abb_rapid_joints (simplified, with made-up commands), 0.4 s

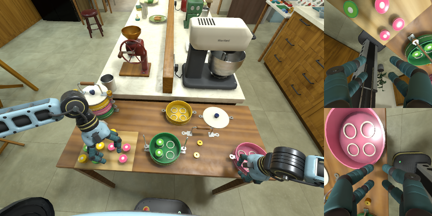R joints -21 96 -25 137 -134 51 67, 292 -322 84, 17 -1 -98, -98 6 -17, 15, tips 19 -16 131, 19 16 131, -19 16 131, -19 -16 131. L joints 65 75 -84 128 -83 77 1, 295 212 173, -29 -27 -92, 67 -74 1, 45, tips 19 30 131, 19 -31 131, -19 -30 131, -19 30 131. Torso joints 811. Base. Head 4 53. Camera 126 5 683, 60 4 -80, 6 -100 0
T_ROB_R: MoveAbsJ [-21.3,96.4,-24.9,136.5,-134.4,50.7,67.2], v10, fine, tool0;
T_ROB_R: g_MoveTo 15.3;
T_ROB_R: Set_thumb [18.6,-15.7,131.3];
T_ROB_R: Set_index [18.6,15.8,131.2];
T_ROB_R: Set_middle [-18.6,15.8,131.2];
T_ROB_R: Set_ring [-18.6,-15.8,131.2];
T_ROB_L: MoveAbsJ [64.9,75.2,-84.4,127.5,-83.0,77.5,0.7], v10, fine, tool0;
T_ROB_L: g_MoveTo 44.5;
T_ROB_L: Set_thumb [18.8,30.2,131.0];
T_ROB_L: Set_index [18.6,-30.5,131.1];
T_ROB_L: Set_middle [-18.6,-29.9,131.0];
T_ROB_L: Set_ring [-18.6,29.7,131.1];
Set_torso [811.2];
Set_base [0.0,0.0,0.0];
Set_head [3.7,52.7];

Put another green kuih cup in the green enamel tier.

T_ROB_R: MoveAbsJ [-21.3,96.2,-24.8,136.5,-134.4,50.8,67.0], v10, fine, tool0;
T_ROB_R: g_MoveTo 15.7;
T_ROB_R: Set_thumb [18.6,-15.6,131.3];
T_ROB_R: Set_index [18.6,16.2,131.3];
T_ROB_R: Set_middle [-18.6,16.2,131.3];
T_ROB_R: Set_ring [-18.6,-16.2,131.3];
T_ROB_L: MoveAbsJ [57.9,82.8,-87.9,118.1,-85.6,71.8,-18.6], v300, fine, tool0;
T_ROB_L: g_MoveTo 44.2;
T_ROB_L: Set_index [18.6,-30.7,131.6];
T_ROB_L: Set_middle [-18.6,-29.3,131.0];
T_ROB_L: Set_ring [-18.6,29.8,131.1];
Set_head [3.6,52.6];
